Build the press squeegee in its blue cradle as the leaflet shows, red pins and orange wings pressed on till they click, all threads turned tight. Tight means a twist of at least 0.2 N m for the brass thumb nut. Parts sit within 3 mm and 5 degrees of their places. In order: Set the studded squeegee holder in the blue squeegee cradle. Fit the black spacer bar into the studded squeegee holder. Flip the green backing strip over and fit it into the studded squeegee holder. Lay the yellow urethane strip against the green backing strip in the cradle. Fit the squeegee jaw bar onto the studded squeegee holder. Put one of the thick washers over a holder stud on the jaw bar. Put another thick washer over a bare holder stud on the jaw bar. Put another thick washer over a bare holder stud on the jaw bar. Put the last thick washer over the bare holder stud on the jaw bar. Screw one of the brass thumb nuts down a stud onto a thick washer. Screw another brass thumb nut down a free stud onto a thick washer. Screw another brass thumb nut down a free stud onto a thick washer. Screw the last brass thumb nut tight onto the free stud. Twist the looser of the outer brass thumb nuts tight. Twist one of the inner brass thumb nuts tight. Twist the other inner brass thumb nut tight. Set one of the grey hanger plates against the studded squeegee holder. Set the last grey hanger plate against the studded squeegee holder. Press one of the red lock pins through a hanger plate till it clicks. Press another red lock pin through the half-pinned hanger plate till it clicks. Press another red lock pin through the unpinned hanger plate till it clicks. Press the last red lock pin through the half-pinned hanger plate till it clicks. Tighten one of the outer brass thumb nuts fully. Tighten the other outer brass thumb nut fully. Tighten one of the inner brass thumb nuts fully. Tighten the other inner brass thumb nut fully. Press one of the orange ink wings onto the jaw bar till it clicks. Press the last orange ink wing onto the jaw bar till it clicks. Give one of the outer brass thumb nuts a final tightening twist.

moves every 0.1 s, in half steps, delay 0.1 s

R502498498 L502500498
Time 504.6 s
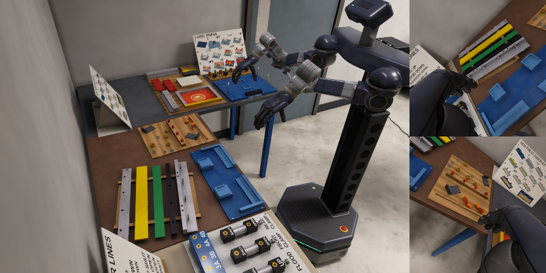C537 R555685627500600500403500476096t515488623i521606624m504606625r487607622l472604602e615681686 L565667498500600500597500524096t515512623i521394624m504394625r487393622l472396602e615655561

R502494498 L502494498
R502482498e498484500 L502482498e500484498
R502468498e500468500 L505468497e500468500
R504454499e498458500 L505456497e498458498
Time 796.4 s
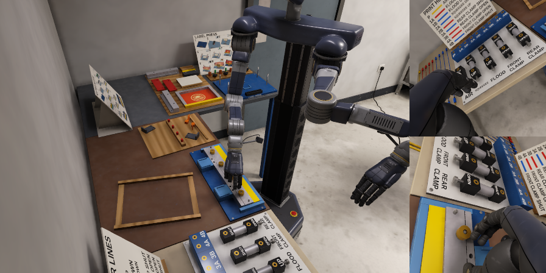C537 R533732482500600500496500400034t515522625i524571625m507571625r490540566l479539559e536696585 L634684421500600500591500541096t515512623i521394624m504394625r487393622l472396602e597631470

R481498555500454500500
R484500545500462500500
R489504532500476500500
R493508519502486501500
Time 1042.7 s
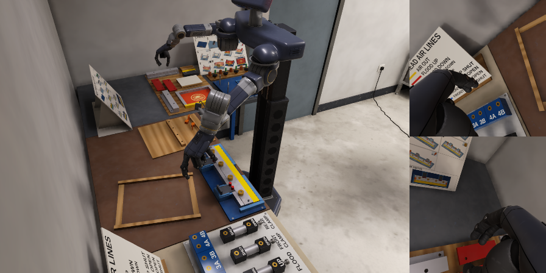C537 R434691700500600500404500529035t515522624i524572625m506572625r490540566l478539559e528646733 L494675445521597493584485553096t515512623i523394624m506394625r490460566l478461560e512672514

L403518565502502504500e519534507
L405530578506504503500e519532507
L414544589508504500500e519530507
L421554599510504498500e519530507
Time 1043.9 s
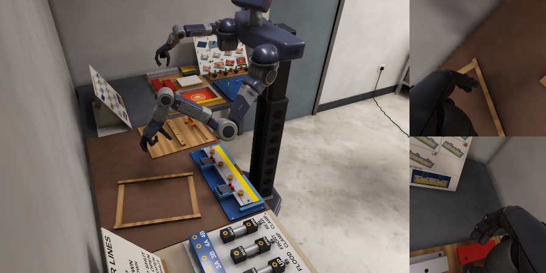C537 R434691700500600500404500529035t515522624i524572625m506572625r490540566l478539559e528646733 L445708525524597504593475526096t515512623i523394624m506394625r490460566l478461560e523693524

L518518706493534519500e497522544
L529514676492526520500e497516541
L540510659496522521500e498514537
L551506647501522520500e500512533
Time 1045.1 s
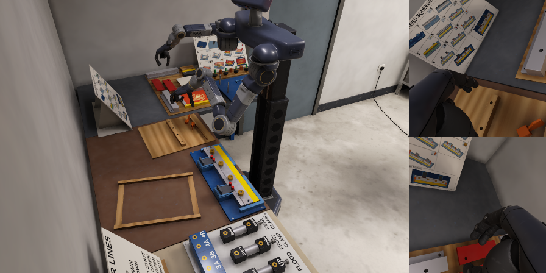C537 R434691700500600500404500529035t515522624i524572625m506572625r490540566l478539559e528646733 L470715619492600501595508471096t515512623i523394624m506394625r490460566l478461560e523702544

hold
L503500500
hold
hold
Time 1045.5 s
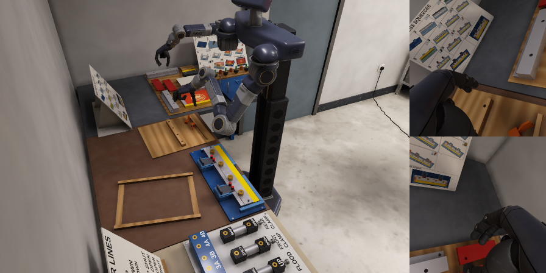C537 R434691700500600500404500529035t515522624i524572625m506572625r490540566l478539559e528646733 L472715621490600503595510469096t515512623i523394624m506394625r490460566l478461560e523703545

hold
hold
L503498497
L503500494
L504500493
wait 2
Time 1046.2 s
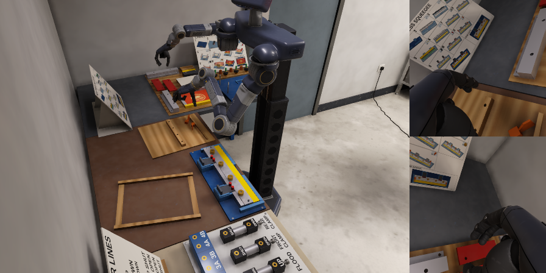C537 R434691700500600500404500529035t515522624i524572625m506572625r490540566l478539559e528646733 L472715621490600503595510469096t515512623i523394624m506394625r490460566l478461560e524703544

hold
L503508500t500493501i501511501m500508500
L503522500t500488501i501515501m500512500
L503542500t500488501i500514500m500512500
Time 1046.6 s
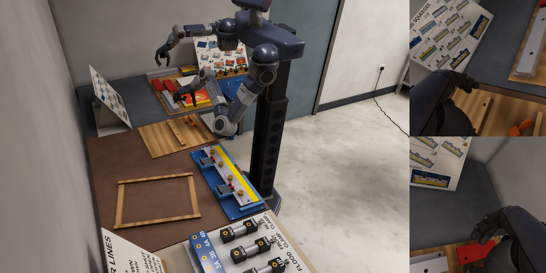C537 R434691700500600500404500529035t515522624i524572625m506572625r490540566l478539559e528646733 L472716621491600503595510469094t515508624i524401625m506398625r490460566l478461560e524703544

L503560500503502500500t500487500i500511500m500512500
L503564500t500488500i500512500m500512500
L503560500t500487500i500513500m500512500
L503546500t500488500i500512500m500512500e523508496
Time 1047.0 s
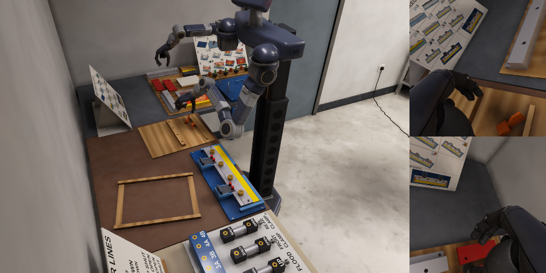C537 R434691700500600500404500529035t515522624i524572625m506572625r490540566l478539559e528646733 L472729621491600504594510468061t515492624i524418625m506414625r490460566l478461560e532708543

L503532500t500489500i500512500m500512500e513504495
L503518497t500490500i500505500m500512500
Lt500491500i500505500m500505500
Lt500497500i500502500m500505500
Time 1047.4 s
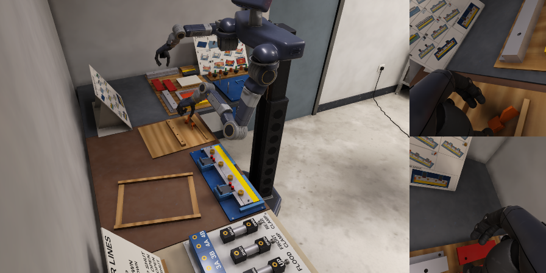C537 R434691700500600500404500529035t515522624i524572625m506572625r490540566l478539559e528646733 L472735621491599504594510468035t515479624i524430625m506429625r490460566l478461560e536709543

Lt500497500
L501502499t501490498i499506499m500507498r500500499l501500499
L503518497499498501500t500495499i500503499m500502499l501500500
L503534497t500501500i500499500m500499500r500499500
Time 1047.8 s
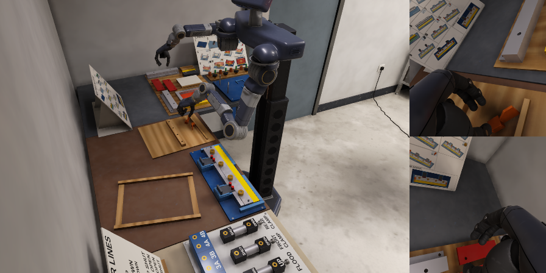C537 R434691700500600500404500529035t515522624i524572625m506572625r490540566l478539559e528646733 L472736621491599504594510468022t516471624i523434625m506434624r490460566l479461559e537709543

L504536498
L503530497499500501500
L504528498
L504524498
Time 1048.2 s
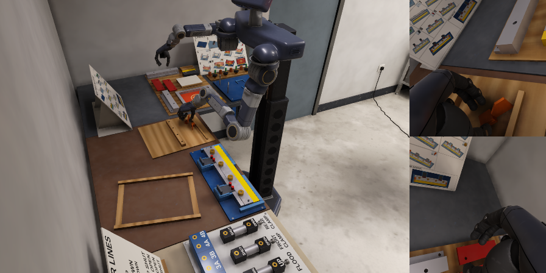C537 R434691700500600500404500529035t515522624i524572625m506572625r490540566l478539559e528646733 L472744621490599503594510469028t515475624i524432625m506432625r490459566l479461560e541711543

L504514498
L501502499
hold
Lt500496500i500504500m500504500
hold
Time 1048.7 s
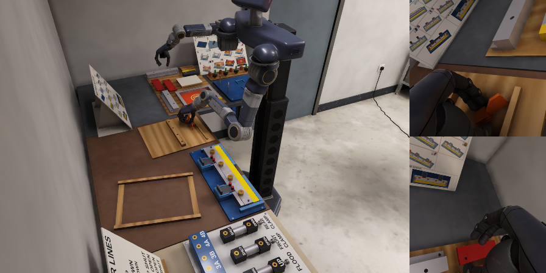C537 R434691700500600500404500529035t515522624i524572625m506572625r490540566l478539559e528646733 L472746621490599503594510469028t515475624i524432625m506432625r490459566l479461560e542712544

Lt500496500i500505500m500504500
Lt500496500i500505500m500504500
Li500505500m500504500
Lt500497500i500505500m500504500
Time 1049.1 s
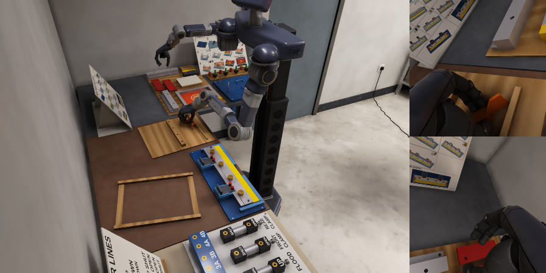C537 R434691700500600500404500529035t515522624i524572625m506572625r490540566l478539559e528646733 L472746621490599503594510469017t515470624i524438625m506437625r490459566l479461560e542712544

Lt500501500i500501500m500505500
Lt500496499i500502499m500501499
Lt501489497i499505498m500503498r500500497l500500498
Lt501482495i499507498m500505497
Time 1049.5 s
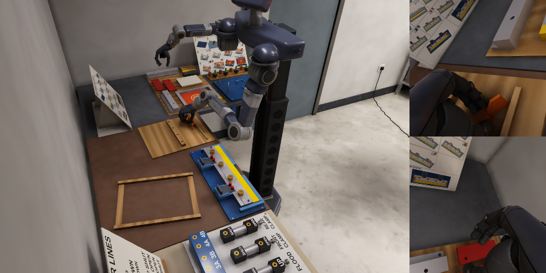C537 R434691700500600500404500529035t515522624i524572625m506572625r490540566l478539559e528646733 L472746621490599503594510469015t515470624i524440625m506440625r490459566l479461560e542712544

Lt501483494i498507497m500507497r500500497l501500497
Lt502483495i498509497r500500497
Lm500508497r500500497l501499497
Lr500500497
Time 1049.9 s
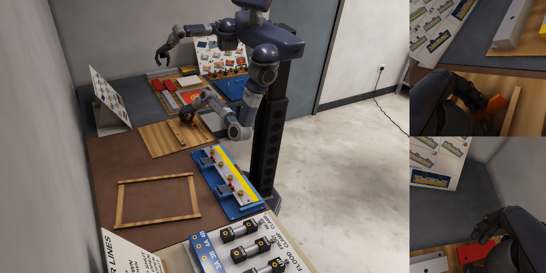C537 R434691700500600500404500529035t515522624i524572625m506572625r490540566l478539559e528646733 L472746621490599503594510469013t515468624i523440625m506439625r490460562l479461556e542712544

Lr500500497l500500498
L501496499l500500498
L501482499r500499497l500500498
L504466496500502500500
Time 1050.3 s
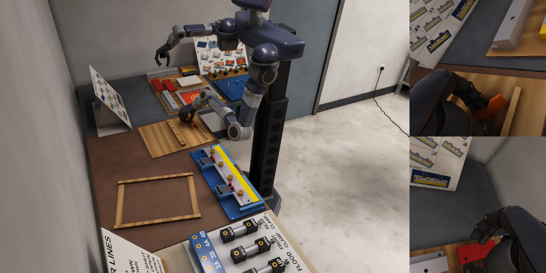C537 R434691700500600500404500529035t515522624i524572625m506572625r490540566l478539559e528646733 L472746621490599503594510469013t515468624i523440625m507440625r490460559l479460553e542711544

L512456478500512500500l500499498e505498480
L523454458500524500500
L531460444501532499500r499499499e560508471
L532466440500536500500e551498457
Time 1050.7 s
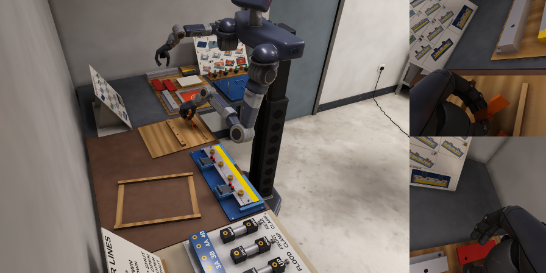C537 R434692701500600500404500529035t515522624i524572625m506572625r490540566l478539559e528646733 L475736615490599504590510457013t515468624i523440625m507440625r490459557l478459551e545711540

L532468434501536501500e520474417
L540474420500540500500e513452384
L548478405499544499500r500499499l500499500
L553480397500542497500
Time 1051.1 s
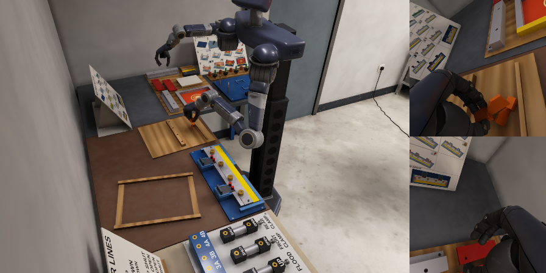C537 R434692701500600500404500529035t515522624i524572625m506572625r490540566l478539559e528646733 L483730599491599507573511433013t515468624i523440625m507440625r490458557l478459551e553707524

L556482394500538497500
L556486394500534497500
L555490392499530499500e579414434
L555496392499524499500e591430462
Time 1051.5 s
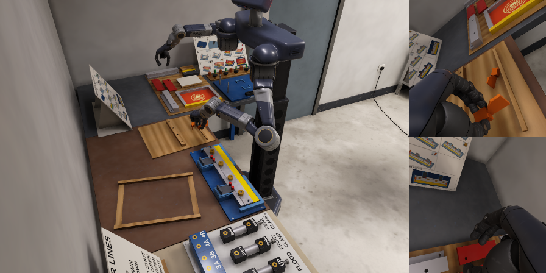C537 R434691700500600500404500529035t515522624i524572625m506572625r490540566l478539559e528646733 L495726576494599509552511416013t515468624i523440625m507440625r490457556l478458551e565688499

L552504395500518497500e589442479
L545518408501512499500e572452491
L536532427500508500500e555470500
L521538457499504499500
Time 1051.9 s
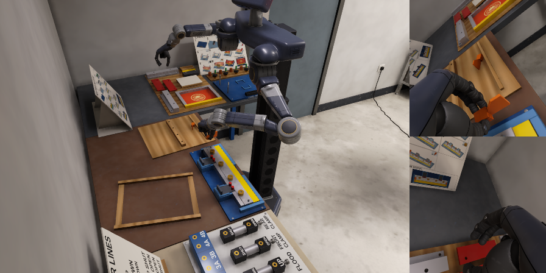C537 R434691700500600500404500529035t515522624i524572625m506572625r490540566l478539559e528646733 L505729556495599510542511410013t515468624i523440625m507440625r490457556l478458551e584675494

L508536483
L503524497
hold
L503500500
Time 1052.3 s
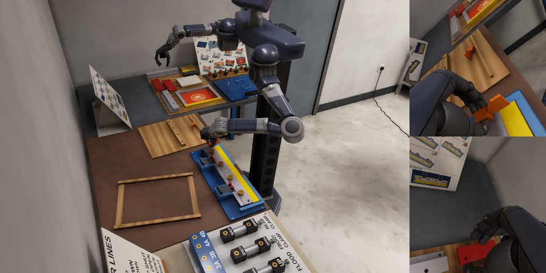C537 R434691700500600500404500529035t515522624i524572625m506572625r490540566l478539559e528646733 L507735552496599510541511409013t515468624i523440625m507440625r490457556l478458551e588675496

hold
hold
L503498500500502500500
L501500501500504500500
L500504500
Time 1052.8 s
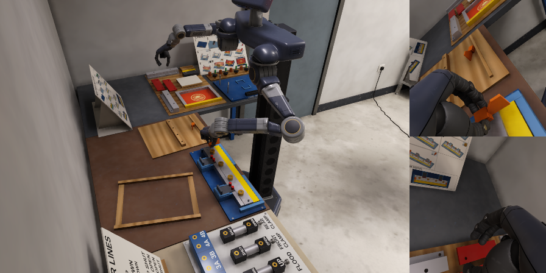C537 R434691700500600500404500529035t515522624i524572625m506572625r490540566l478539559e528646733 L507735552496599510541510409013t515468624i523440625m507440625r490457556l478458551e588675496

L503508500
R503498500 L503510500
L503510500
L503510500
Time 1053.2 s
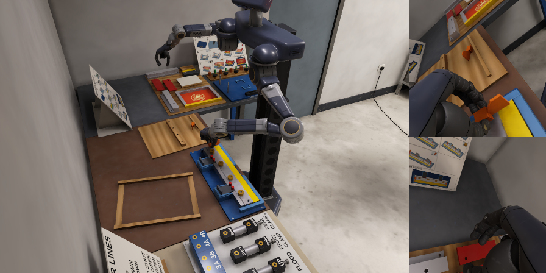C537 R434691700500600500404500529035t515522624i524572625m506572625r490540566l478539559e528646733 L507737552496599510540510409013t515468624i523440625m507440625r490457556l478458551e588676496

L501508499
hold
hold
hold
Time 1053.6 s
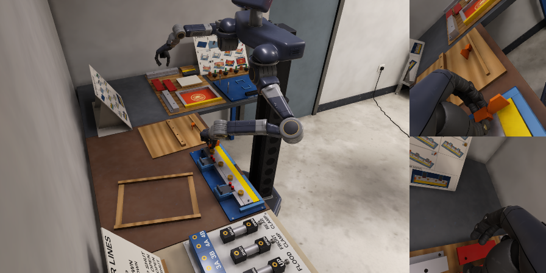C537 R434691700500600500404500529035t515522624i524572625m506572625r490540566l478539559e528646733 L507738552496599510540510409013t515468624i523440625m507440625r490457556l478458551e588677496

Lt501491497i500505498m499504498
Lt500499500i500501500m500501500
Lt500501500i500499500m500499500
Lt500503500i499497500m500498500
Lt500503500i499496500m500496500
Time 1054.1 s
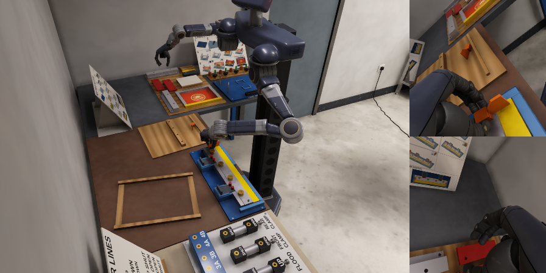C537 R434691700500600500404500529035t515522624i524572625m506572625r490540566l478539559e528646733 L507738552496599510540510409016t515469624i524438626m507438625r490457556l478458551e588676496

Lt500504500i500496500m500496500
Lt500502500r500501502l500501501
Lr500500504l501502503
Li500499500m500499500r500501503l501502506
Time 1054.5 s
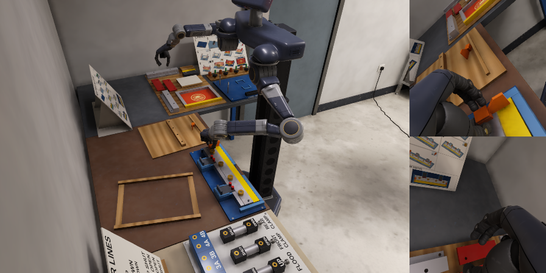C537 R434691700500600500404500529035t515522624i524572625m506572625r490540566l478539559e528646733 L507738552496599510540510409024t515473624i523434625m507434625r490458557l478459552e588676496

Lr500502506l500501504
hold
Lr500501505l500500502
Lr500500502
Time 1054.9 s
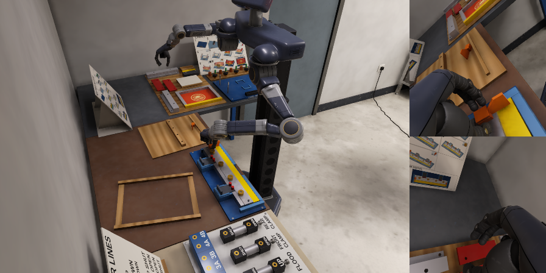C537 R434691700500600500404500529035t515522624i524572625m506572625r490540566l478539559e528646733 L507738552496599510540510409024t515473624i523433626m507433625r490460563l478460556e588676496

Lr500500502
Ll501500501
Ll501500501
hold
L501500501l500501501
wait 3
L503486500
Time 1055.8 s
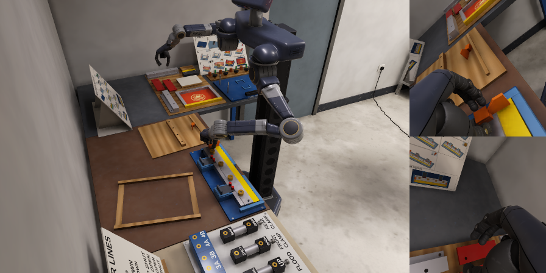C537 R434691700500600500404500529035t515522624i524572625m506572625r490540566l478539559e528646733 L507738552496599510540510409025t515473624i523433626m507433625r490460566l478461559e587677496

L503472500
L503464500
L503464500
L501468499
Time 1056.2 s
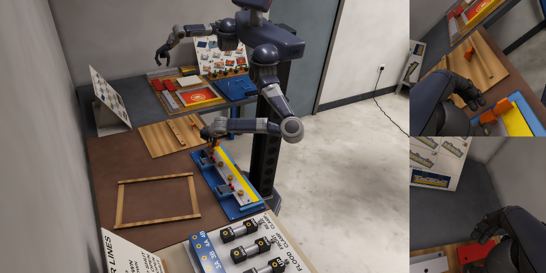C537 R434691700500600500404500529035t515522624i524572625m506572625r490540566l478539559e528646733 L507733552496599510540510409025t515473624i523433626m507433625r490460566l478461559e588675495

L503474500
L501484501
hold
hold
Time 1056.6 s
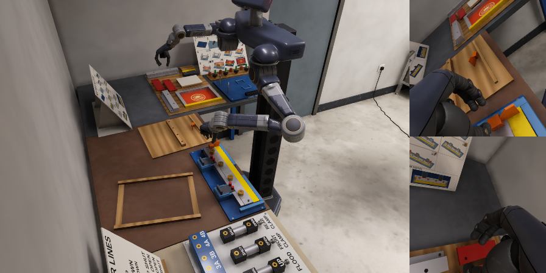C537 R434691700500600500404500529035t515522624i524572625m506572625r490540566l478539559e528646733 L507728552496599510540510409025t515473624i523433626m507433625r490460566l478461559e588673494

hold
Lt504499500i501495501m500499500
Lt527487498i502481501m500488503r500500505l501500501
Lt546467485i503452493m500455502r498491535l500500514
Lt546450469i502434475m499437493r494449554l492477541
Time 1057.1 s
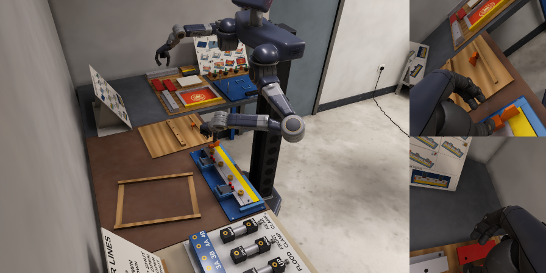C537 R434691700500600500404500529035t515522624i524572625m506572625r490540566l478539559e528646733 L507728553496599510540510409029t531467624i525421627m507426627r490461569l479461560e588673494

Lt522442457i501447474m498431475r492405531l483436537
Lt497453463i500474482r492411501l481422513
Lt488471476i500493493r499443478l487443490
Lt493490491i498503502m499496496r501481487l496478488
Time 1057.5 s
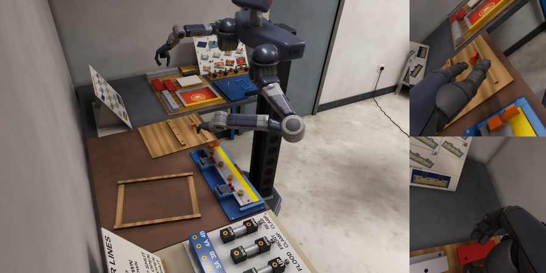C537 R434691700500600500404500529035t515522624i524572625m506572625r490540566l478539559e528646733 L507728553496599510540510409033t565404579i527361602m505351607r481369609l461394599e588673494

Lt498505504i493523517m499522515r502502502
Lt494521513i490555527m499572518r502545520l502516509
Lt483534513i494580519m501600485r505588502l511558508
Lt471543503i498569506m502580455r507588464l517575479
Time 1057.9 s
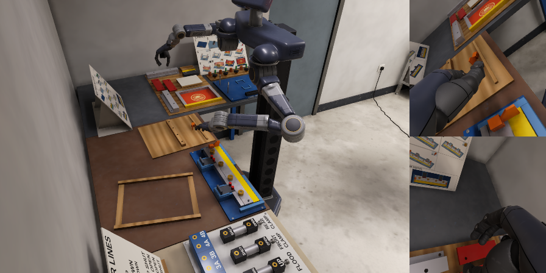C537 R434691700500600500404500529035t515522624i524572625m506572625r490540566l478539559e528646733 L507728553496599510540510409000t555410585i518397625m504398626r483386618l461393598e588673494

Lt470538493i500539497m503536453r506554446l514557462
Lt480525495i500514497l509521465
Lt491511496i500504499m500501493l503502483
Lt496502498i500503499l501499493
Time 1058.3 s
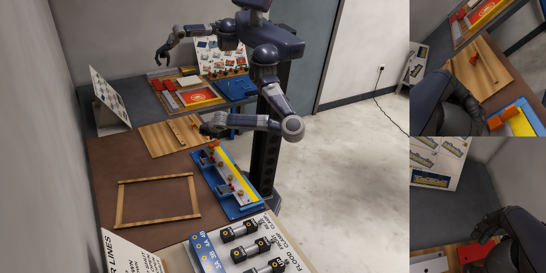C537 R434691700500600500404500529035t515522624i524572625m506572625r490540566l478539559e528646733 L507728552496599510540510409000t524453582i517449626m506456576r490459568l477462565e588673494

L501508499t498502499i500502499m500500499
L500522497t498502499
L500530497l500500499
L501530499e497508503
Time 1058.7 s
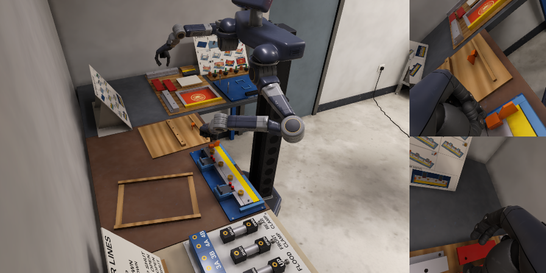C537 R434691700500600500404500529035t515522624i524572625m506572625r490540566l478539559e528646733 L507731552496599510540510409000t522456580i517454624m506456574r490460566l478461560e588674495

L501526499i500498501e496504502
L503518497i500498501
L503512497
L503514497
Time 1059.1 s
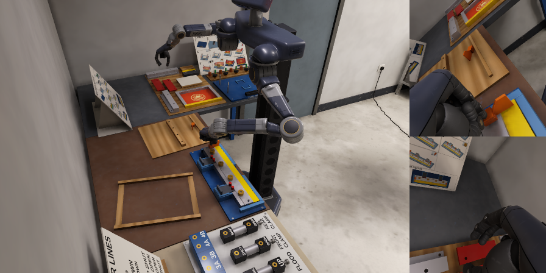C537 R434691700500600500404500529035t515522624i524572625m506572625r490540566l478539559e528646733 L507736552496599510540511409000t521456580i518453624m506456574r490460566l477461560e587675496

L504518496
L505524494i499498501
L507524493i499497501
hold
